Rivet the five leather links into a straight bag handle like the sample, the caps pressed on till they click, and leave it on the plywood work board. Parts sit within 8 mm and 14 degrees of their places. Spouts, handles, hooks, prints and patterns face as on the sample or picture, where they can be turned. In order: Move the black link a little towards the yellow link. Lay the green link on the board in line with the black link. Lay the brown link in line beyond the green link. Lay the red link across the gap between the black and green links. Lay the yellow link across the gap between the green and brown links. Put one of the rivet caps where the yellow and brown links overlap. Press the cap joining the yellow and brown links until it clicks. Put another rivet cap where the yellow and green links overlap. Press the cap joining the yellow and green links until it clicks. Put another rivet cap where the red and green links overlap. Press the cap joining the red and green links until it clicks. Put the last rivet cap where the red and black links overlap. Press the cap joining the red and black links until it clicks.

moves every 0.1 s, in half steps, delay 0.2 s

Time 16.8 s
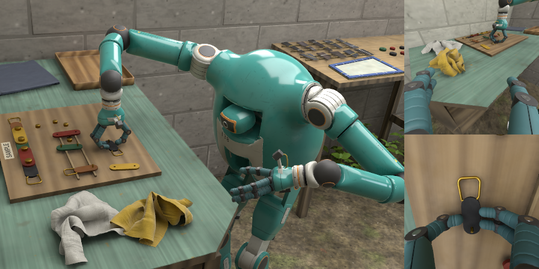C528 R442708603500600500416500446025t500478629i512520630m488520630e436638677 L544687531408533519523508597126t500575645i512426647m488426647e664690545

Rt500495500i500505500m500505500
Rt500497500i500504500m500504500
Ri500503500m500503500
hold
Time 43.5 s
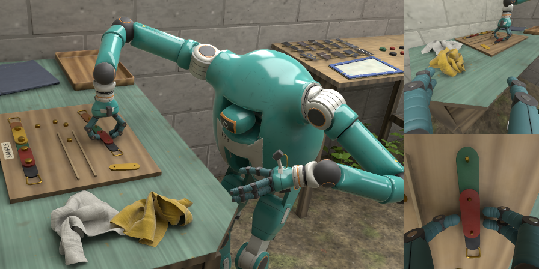C528 R435707614501600500584500554037t500472630i512526631m488526631e439634688 L544687531408533519523508597126t500575645i512426647m488426647e664690545

R500488500
R502476497500496500500
R508468486500488500500
R516466472500478500500
R526474450500458500500
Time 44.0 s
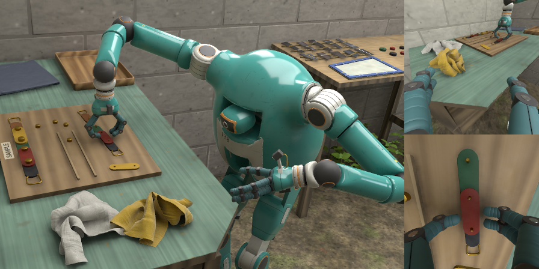C528 R435705614501600500583500555037t500472630i512526631m488527631e439633689 L544687531408533519523508597126t500575645i512426647m488426647e664690545

R538486429500440500500
R543496419500432500500e486506414
R544498414499428502500
R546500414499426502500
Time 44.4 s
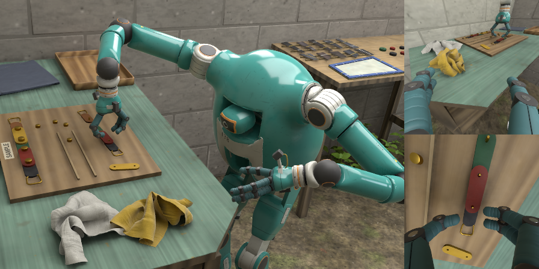C528 R441699604501600500564500577037t500472630i512526631m488527631e437634679 L544687531408533519523508597126t500575645i512426647m488426647e664690545

R547502416500428500500
R544504417500430500500
R539508423498436499500
R529516445497452501500
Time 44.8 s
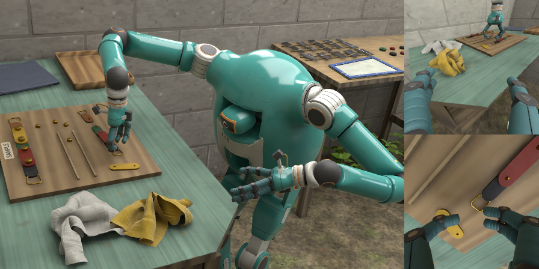C528 R451699586500600501515499599037t500472630i512526631m488527631e436636659 L544687531408533519523508597126t500575645i512426647m488426647e664690545

R519522467497470501500
R508516486
R502506497500496500500
R500500500500500500500
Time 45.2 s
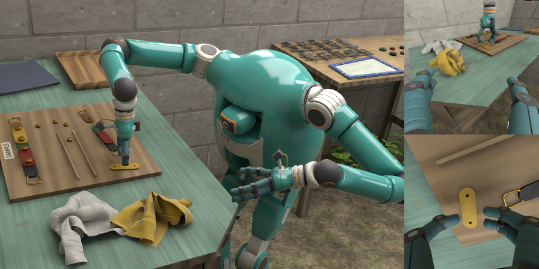C528 R457702573500600500478500598037t500472630i512526631m488527631e438640646 L544687531408533519523508597126t500575645i512426647m488426647e664690545

hold
R500502500
R497516501
R497528501
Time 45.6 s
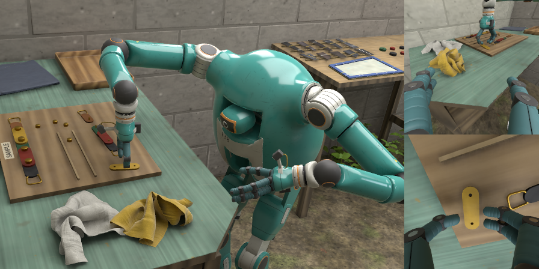C528 R458703573500600500476500597037t500472630i512526631m488527631e438640645 L544687531408533519523508597126t500575645i512426647m488426647e664690545

R498526499500498500500
R500518500
R500510500500500500500
R500506500
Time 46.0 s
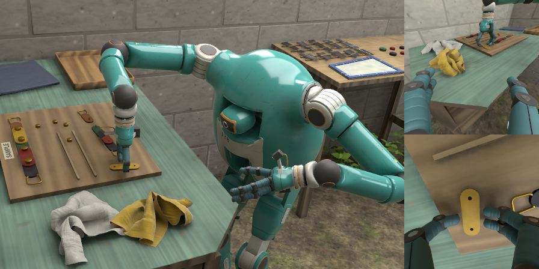C528 R457707573500600500476500597037t500472630i512526631m488527631e438642645 L544687531408533519523508597126t500575645i512426647m488426647e664690545

hold
hold
Rt500507500i500495500m500495500
hold
Ri500495500m500495500
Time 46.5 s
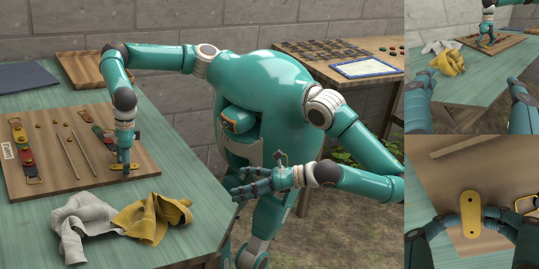C528 R457709573500600500476500597037t500472630i512526631m488527631e438643645 L544687531408533519523508597126t500575645i512426647m488426647e664690545

Ri500495500m500495500
Rt500496500i500499500m500495500
Rt500497499m500499499
Rt500501498i500499499m500499499
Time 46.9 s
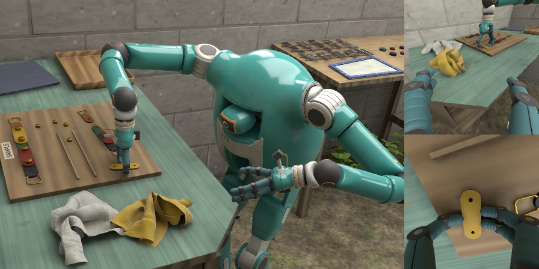C528 R457709573500600500476500597026t500478630i512521631m488522631e438643645 L544687531408533519523508597126t500575645i512426647m488426647e664690545

Rt500504499i500496499m500497499
Rt500504499i500496499m500497499
hold
Rt500504499i500496499m500497499
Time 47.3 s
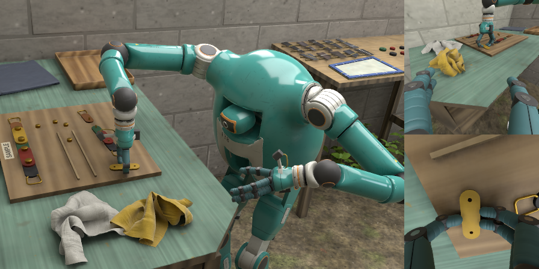C528 R457709573500600500476500597026t500477629i512520630m488520630e438643645 L544687531408533519523508597126t500575645i512426647m488426647e664690545

hold
Rt500505498
R500498500
R500490500
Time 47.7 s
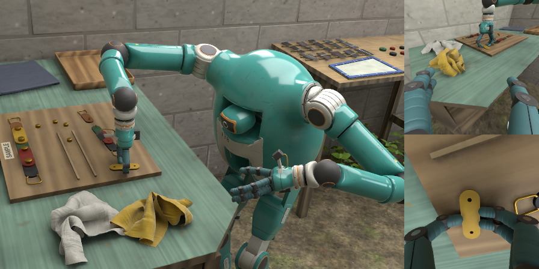C528 R457709573500600500476500597024t500477630i512519631m488519630e438643645 L544687531408533519523508597126t500575645i512426647m488426647e664690545

R499478502e502482501
R499464506500502500500
R494458515500508500500
R484464537500520500500
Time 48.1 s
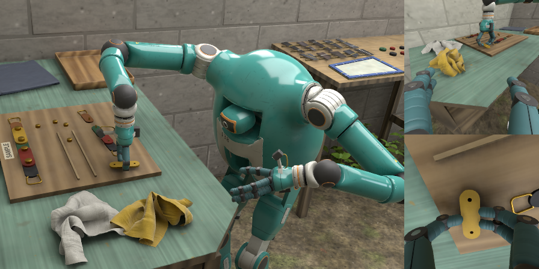C528 R457706573500600500476500597024t500477630i512519631m488519630e438641645 L544687531408533519523508597126t500575645i512426647m488426647e664690545

R473474560500530500500
R462486580500538500500
R459496589501544498500
R458500591501546498500
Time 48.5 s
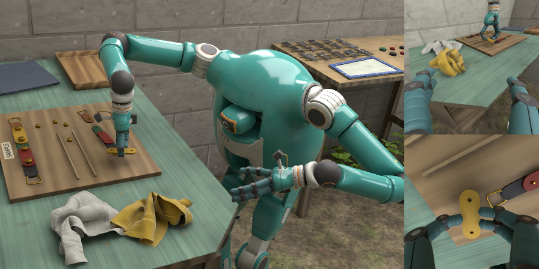C528 R453699583500600500493500600024t500477630i512519631m488519630e437637654 L544687531408533519523508597126t500575645i512426647m488426647e664690545

R458500591502546501500
R458500591502546501500
R457500593501546498500
R457500593501546498500
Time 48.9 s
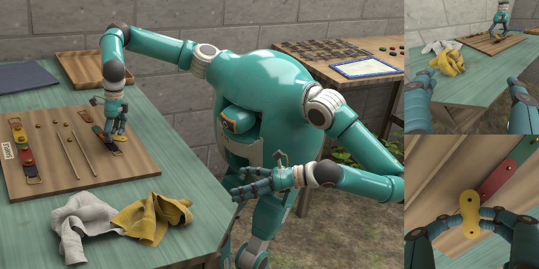C528 R445698600500600500523500597024t500477630i512519631m488519630e436634675 L544687531408533519523508597126t500575645i512426647m488426647e664690545

R458500591500546500500
R458500591502546501500
R458500591502546501500
R459504589500544500500
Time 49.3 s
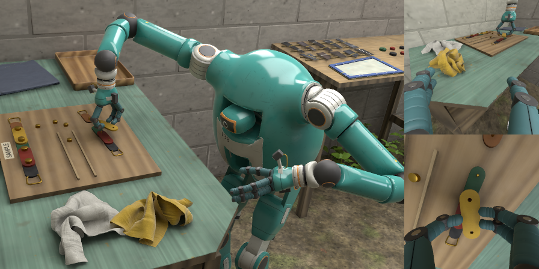C528 R434698622500600500558500581024t500477630i512519631m488519630e442631695 L544687531408533519523508597126t500575645i512426647m488426647e664690545

R463510582500540500500
R473518560500530500500
R482522536500520500500
R491516516
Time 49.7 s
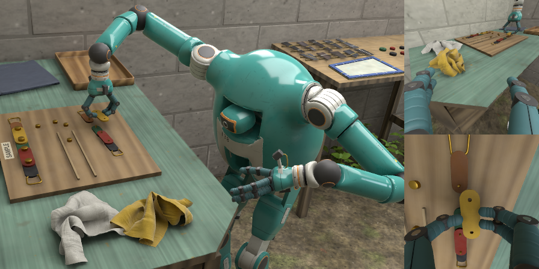C528 R426699639500600500579500561024t500477630i512519631m488519630e450627709 L544687531408533519523508597126t500575645i512426647m488426647e664690545

hold
hold
R499500497
R489500487
R479502477500498500500
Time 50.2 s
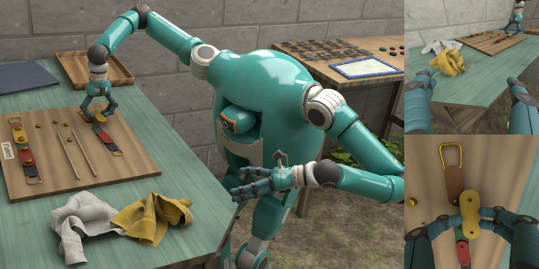C528 R424703644500600500584500554024t500477630i512519631m488519630e452626712 L544687531408533519523508597126t500575645i512426647m488426647e664690545

R477504476
R482504483
R491504492
R497504496
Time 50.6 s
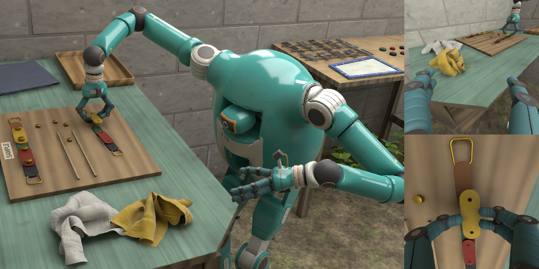C528 R421703640501600500583500555024t500477630i512519631m488519630e449628708 L544687531408533519523508597126t500575645i512426647m488426647e664690545

hold
hold
hold
R499502502
